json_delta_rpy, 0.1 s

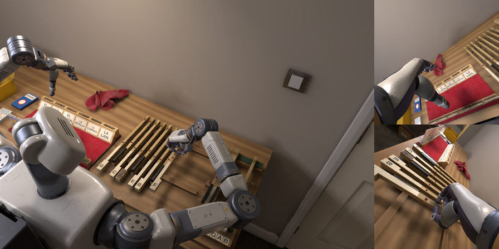R 532 -102 80, 0 2 -100, 0 100 2, 1, tips 17 34 107, 18 58 107, 6 43 69, -10 41 61, -22 40 55. L 420 343 330, 0 0 -100, -100 0 0, 96, tips 15 12 123, 21 -106 124, 4 -106 125, -13 -107 122, -28 -104 102. Base. Camera -186 -459 1031, 65 29 -70, 46 -89 6

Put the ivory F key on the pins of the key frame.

{"right": {"position": {"x": 0.0, "y": -8.1, "z": 2.5}, "grip": 0.00}}
